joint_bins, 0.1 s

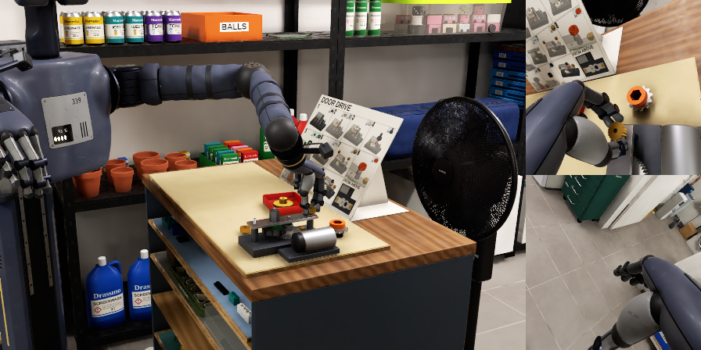R joints 3 113 15 121 96 -62 39, 454 -354 306, 0 0 -100, 100 0 0, 96, tips 15 -12 123, 21 106 124, 4 106 125, -13 107 122, -28 104 102. L joints 94 36 -107 84 69 -103 137, 587 306 95, 1 0 -100, 0 -100 0, 22, tips 15 -27 125, 24 -63 126, 7 -64 126, -10 -40 66, -21 -40 59. Torso joints 666. Base. Camera 1283 -883 590, -55 78 -29, 82 58 0

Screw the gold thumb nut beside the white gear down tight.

128 128 128 128 128 128 128 255 128 128 128 128 128 128 128 128 128 128 128 128 128 128 128 128 128 128 128 128 128 128 15 128 124 127 128 130 127 128 131 127 128 128 127 129 128 127 128 128 128 128
